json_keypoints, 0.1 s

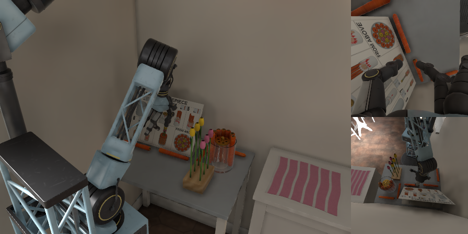R 665 300 930, -3 -2 -100, -99 10 3, 33, tips 0 -30 176, 30 124 157, 0 27 178, -30 123 159. Base. Camera -316 -678 1806, 64 57 -51, 68 -74 2
{"arm": {"points": [668.0, 301.4, 1050.0, 691.2, 296.8, 929.4, 638.2, 302.3, 930.8], "thumb": [0.0, -29.6, 175.8], "index": [30.3, 124.4, 157.1], "middle": [0.0, 27.0, 178.0], "ring": [-30.3, 122.8, 158.7]}, "base": [0.0, 0.0, 0.000]}

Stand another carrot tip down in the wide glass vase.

{"arm": {"points": [640.6, 353.6, 1017.9, 666.2, 357.3, 897.7, 612.9, 350.2, 898.1], "thumb": [0.0, -29.5, 175.8], "index": [30.3, 124.4, 157.0], "middle": [0.0, 27.3, 178.0], "ring": [-30.3, 125.3, 156.4]}}
